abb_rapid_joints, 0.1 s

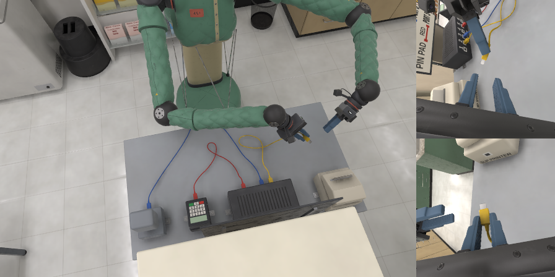R joints 63 7 -62 88 -120 65 57, 823 301 977, 26 67 -69, 31 -74 -60, 16. L joints 53 66 -47 100 -69 58 -113, 819 394 1006, 35 -72 -60, -58 34 -74, 28. Torso joints 642. Base. Camera 1260 -152 2096, -42 4 -91, 19 98 -5
T_ROB_R: MoveAbsJ [63.5,6.9,-62.0,88.3,-119.6,64.6,56.5], vmax, fine, tool0;
T_ROB_R: g_MoveTo 15.9;
T_ROB_L: MoveAbsJ [52.5,66.3,-47.2,99.5,-68.7,58.2,-112.9], vmax, fine, tool0;
T_ROB_L: g_MoveTo 27.9;
Set_torso [642.4];
Set_base [0.0,0.0,0.0];

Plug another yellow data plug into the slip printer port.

T_ROB_R: MoveAbsJ [65.5,4.8,-64.6,86.2,-125.9,66.3,60.7], vmax, fine, tool0;
T_ROB_R: g_MoveTo 0.0;
T_ROB_L: MoveAbsJ [52.4,69.7,-47.4,98.5,-66.2,57.0,-107.8], vmax, fine, tool0;
